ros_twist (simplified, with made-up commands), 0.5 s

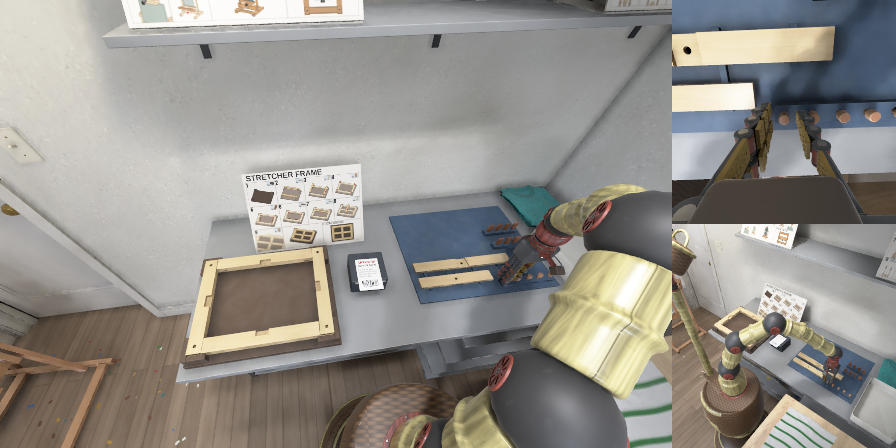R 492 -397 853, -1 0 -100, 13 -99 0, 32. Base. Camera 55 186 1615, 66 0 -75, -1 -100 0

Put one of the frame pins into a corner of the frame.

twist: {linear: {x: -0.001, y: 0.001, z: -0.001}, angular: {x: 0.00, y: 0.00, z: 0.00}}
gripper: {position: 0.000}
cmd_vel: {linear: {x: 0.000, y: 0.000}, angular: {z: 0.000}}
